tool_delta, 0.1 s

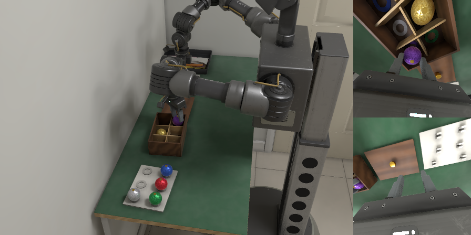R -5 966 1602, 0 100 0, 20 0 98, 45. L -32 1033 1353, 11 99 8, -60 0 80, 44. Base. Camera 1120, -2 61 79, 100 4 0

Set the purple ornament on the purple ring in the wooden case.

R500500500 L501500506500500500498
